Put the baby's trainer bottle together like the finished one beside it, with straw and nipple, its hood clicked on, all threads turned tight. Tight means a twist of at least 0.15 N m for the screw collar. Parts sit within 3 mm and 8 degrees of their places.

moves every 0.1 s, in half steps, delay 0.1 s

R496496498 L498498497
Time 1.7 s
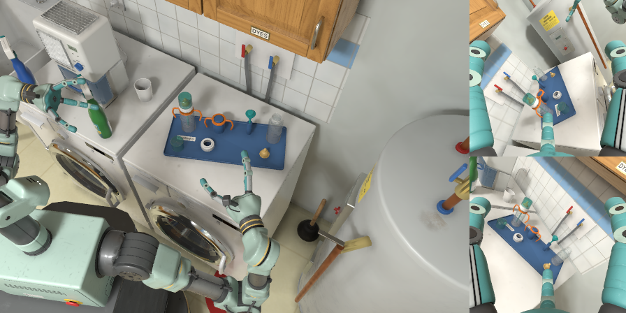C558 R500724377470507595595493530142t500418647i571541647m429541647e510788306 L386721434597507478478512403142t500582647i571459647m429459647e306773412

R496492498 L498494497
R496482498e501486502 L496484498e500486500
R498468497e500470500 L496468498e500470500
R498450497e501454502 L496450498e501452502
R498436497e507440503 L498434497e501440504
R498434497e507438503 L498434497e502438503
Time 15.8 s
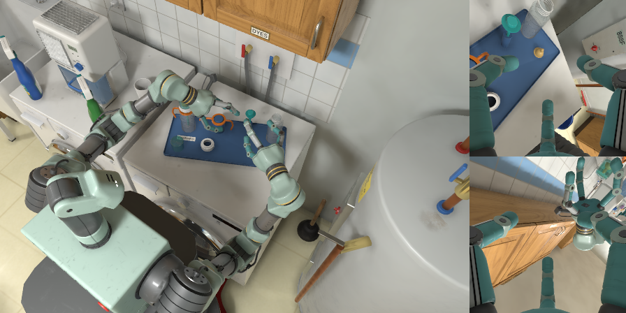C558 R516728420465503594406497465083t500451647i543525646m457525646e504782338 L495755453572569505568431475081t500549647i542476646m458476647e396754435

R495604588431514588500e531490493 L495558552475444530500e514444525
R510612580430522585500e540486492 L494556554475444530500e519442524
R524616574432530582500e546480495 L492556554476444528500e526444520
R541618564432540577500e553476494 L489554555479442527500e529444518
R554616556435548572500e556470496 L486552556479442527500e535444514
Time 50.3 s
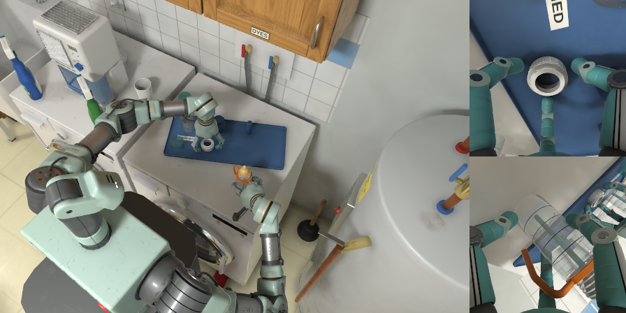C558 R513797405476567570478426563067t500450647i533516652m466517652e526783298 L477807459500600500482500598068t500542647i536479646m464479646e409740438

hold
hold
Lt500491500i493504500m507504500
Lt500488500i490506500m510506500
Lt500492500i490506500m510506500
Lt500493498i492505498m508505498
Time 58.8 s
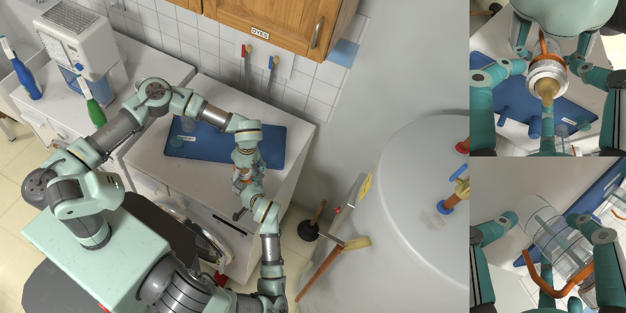C558 R513797405476567570478426563067t500450647i533516652m466517652e526783298 L511776409500600500454500411062t500539646i534480646m466480646e444699424

L497498501500352500500e498522504
L496498500500350500500
L497498501500350500500
L496498498500350500500
L498498499500350500500
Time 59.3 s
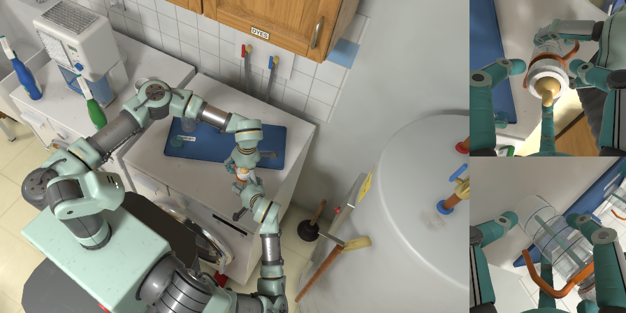C558 R513797405476567570478426563067t500450647i533516652m466517652e526783298 L511776409500600500561500421063t500539646i534480646m466480646e444704425

L498496499500350500500
L497498501500350500500e498530504
L496498500500350500500
L496498500502350501500
L496500498502350501500
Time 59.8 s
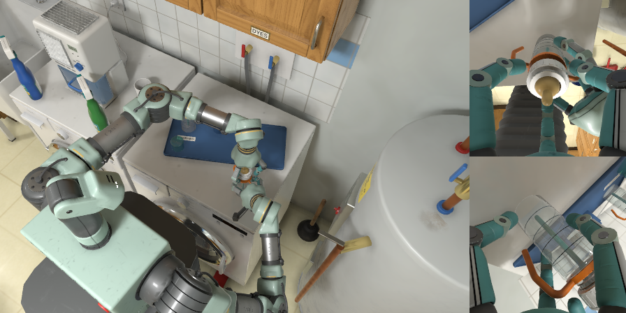C558 R513797405476567570478426563067t500450647i533516652m466517652e526782298 L511776409500600500599500512063t500539646i534480646m466480646e443708426

L498498499502350501500
L498498499500350500500
L497498501500350500500
L499498502501350498500m498502501
L499498497500350500500m495502501
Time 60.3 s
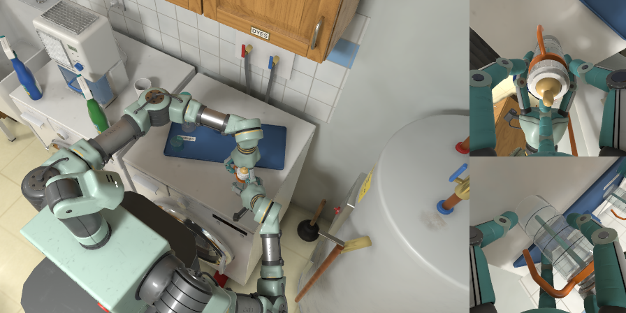C558 R513797405476567570478426563067t500450647i533517652m466517652e526783298 L511776409500600500540500591062t500539646i534480646m467480646e443713426

L498498499500350500500e502536496
L498498499500350500500
L497498501500350500500
L496496500500350500500
L496496500500354500500
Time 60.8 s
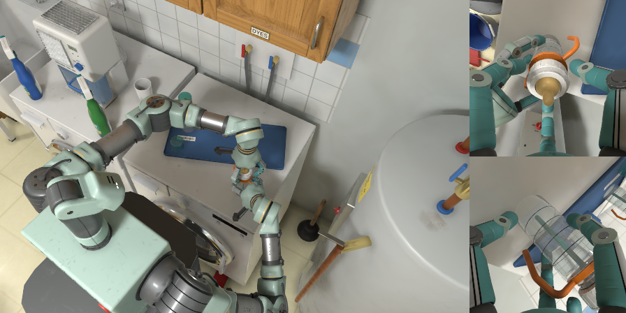C558 R513797405476567570478426563067t500450647i533517652m466517652e526783298 L511776409500600500442500581063t500539646i534480646m466481647e443720426

L496498500500372500500
L497498501500396500500
L498498499500434500500
hold
Li500498501
